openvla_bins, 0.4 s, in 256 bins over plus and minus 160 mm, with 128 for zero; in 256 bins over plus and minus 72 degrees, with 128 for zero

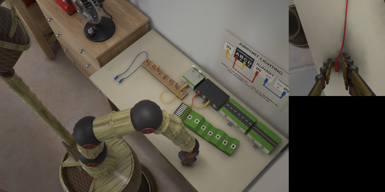R 227 348 1550, 8 46 89, 86 -48 17, 24. Base. Camera 1571, -8 -45 -89

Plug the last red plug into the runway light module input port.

128 129 128 127 128 128 0 128 128 128
